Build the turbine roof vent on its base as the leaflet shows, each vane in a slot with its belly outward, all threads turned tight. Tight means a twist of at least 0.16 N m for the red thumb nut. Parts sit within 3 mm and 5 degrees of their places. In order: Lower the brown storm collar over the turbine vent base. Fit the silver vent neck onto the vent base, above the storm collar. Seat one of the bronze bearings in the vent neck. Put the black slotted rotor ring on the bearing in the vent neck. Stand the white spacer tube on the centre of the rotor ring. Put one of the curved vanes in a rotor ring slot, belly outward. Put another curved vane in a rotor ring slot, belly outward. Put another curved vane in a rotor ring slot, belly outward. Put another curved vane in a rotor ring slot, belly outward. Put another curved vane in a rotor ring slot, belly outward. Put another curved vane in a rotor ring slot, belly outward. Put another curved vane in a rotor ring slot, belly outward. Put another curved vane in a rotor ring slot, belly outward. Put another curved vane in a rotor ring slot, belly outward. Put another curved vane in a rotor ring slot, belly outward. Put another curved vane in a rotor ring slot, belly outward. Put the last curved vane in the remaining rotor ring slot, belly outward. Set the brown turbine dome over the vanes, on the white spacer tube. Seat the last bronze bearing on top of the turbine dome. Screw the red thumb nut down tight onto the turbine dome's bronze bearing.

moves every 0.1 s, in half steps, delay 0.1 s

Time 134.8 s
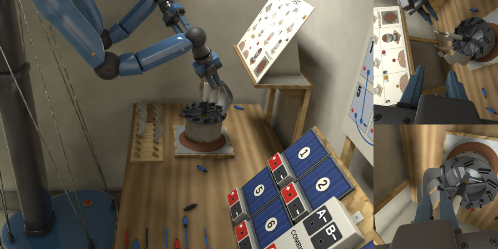C530 R527654584537588529417545468015e431626552 L502619642556559441450580533037e409633659

R401526461500474500500
R396528490498478501500
R395530513498480501500
R395532526498482501500
R395532530501482502500
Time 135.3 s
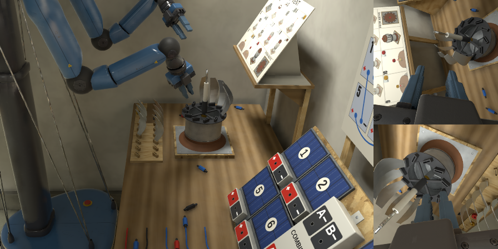C530 R500661582530589535425545452015e408636547 L502619642556559441450580533037e409633659

R398536531501482502500
R403546530500484500500
R411558531500484500500
R425570530501484502500
R450576527501488502500
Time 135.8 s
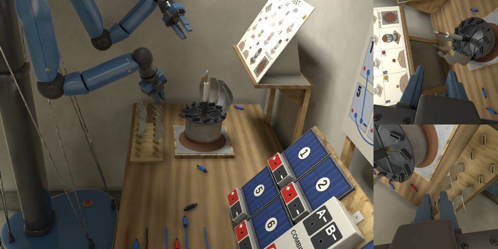C530 R475676590524589540433545441015e386639543 L502619642556559441450580533037e409633659

R475576526500492500500
R493570525
R503560520
R509550518
R508542517500498500500
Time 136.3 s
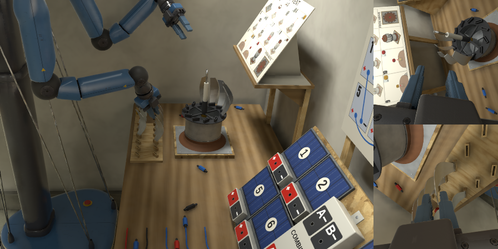C530 R472694597523589540435545438015e385639542 L502619642556559441450580533037e409633659

R504522509
R501506502
hold
hold
R500498500500500500485
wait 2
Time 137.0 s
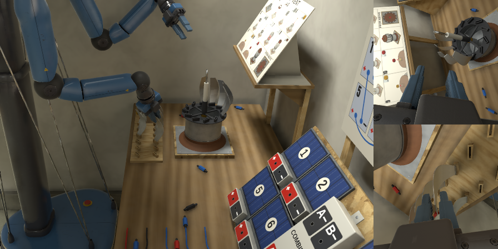C530 R473697598522589541436545438015e387639543 L502619642556559441450580533037e409633659

hold
R500496500
R500478500
R503452498500502500500
R512430486500504500500
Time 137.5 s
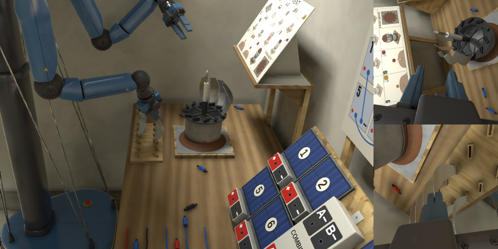C530 R473694598522589540435544438000e386639543 L502619642556559441450580533037e409633659

R524412475500506500500
R531406465500510500500
R536406458500516500500
R543414448500524500500
R550424436502534499500
